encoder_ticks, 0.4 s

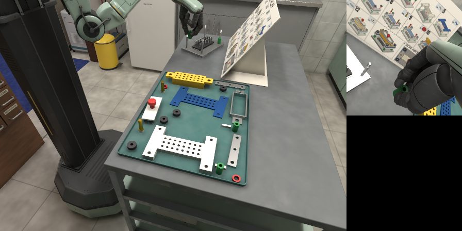R joints -45 5 122 -25 -98 33, 465 279 1027, 0 -1 -100, 100 2 0, 7, tips 20 42 149, 31 67 150, 8 68 150, -13 51 68. Torso joints 768. Camera 703 -604 1370, -24 70 -68, 94 34 1
1541,2107,3436,1763,932,2423,7,20,42,149,31,67,150,8,68,150,-13,51,68,768

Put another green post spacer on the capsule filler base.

1440,2221,3277,1720,937,2527,0,21,53,146,30,62,148,8,63,147,-13,51,68,768
